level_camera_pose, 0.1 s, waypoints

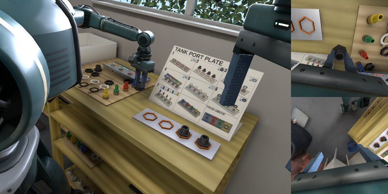R 148 116 193, 0 100 0, -21 0 98, 110. L 26 383 862, 0 100 1, -67 0 74, 30. Base. Camera 1341, 6 46 88, 99 -13 0
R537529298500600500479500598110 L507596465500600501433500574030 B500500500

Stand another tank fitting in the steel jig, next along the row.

L511596459500600500434500575022
